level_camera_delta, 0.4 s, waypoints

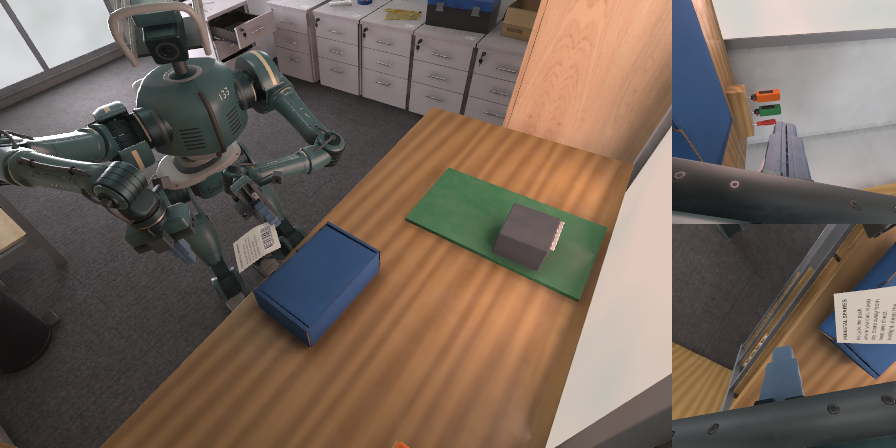R -334 592 467, 17 98 5, 95 -18 25, 0. L -169 582 550, 57 -13 -81, -32 -95 -7, 0. Base. Camera 1587, -4 74 67, 100 6 0

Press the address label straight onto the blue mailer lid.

R500500501500500500500 L500500500500500500501 B512433598
